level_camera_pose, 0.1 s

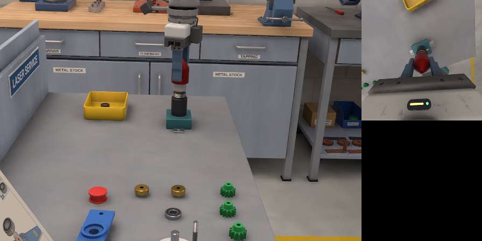R 11 325 1125, 0 100 0, 29 0 96, 39. Camera 453, 1 37 93, 100 -4 0
R503581531500600500529500596039

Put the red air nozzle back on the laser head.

R503583531500600500529500596030
